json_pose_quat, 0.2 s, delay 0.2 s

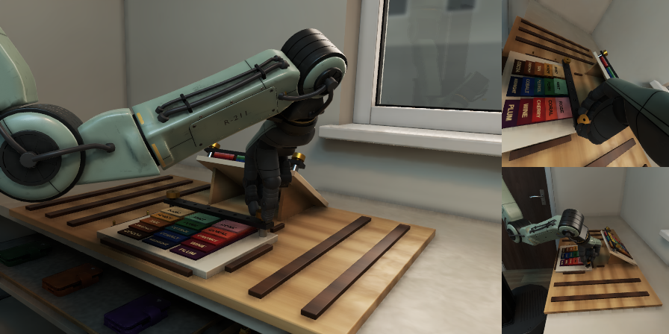R 467 -348 76, 0 0 -100, 83 55 0, 17, tips 19 38 148, 31 74 150, 8 75 149, -13 51 68. Camera -167 -533 277, 93 31 -20, 32 -95 3
{"arm": {"position": [0.467, -0.348, 0.076], "rotation": [0.002, -0.473, -0.881, -0.001], "gripper": 0.017, "thumb": [0.019, 0.038, 0.148], "index": [0.031, 0.074, 0.150], "middle": [0.008, 0.075, 0.149], "ring": [-0.013, 0.051, 0.068]}}

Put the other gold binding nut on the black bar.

{"arm": {"position": [0.468, -0.348, 0.075], "rotation": [0.002, -0.573, -0.819, -0.001], "gripper": 0.002, "thumb": [0.021, 0.051, 0.145], "index": [0.029, 0.066, 0.148], "middle": [0.008, 0.070, 0.147]}}
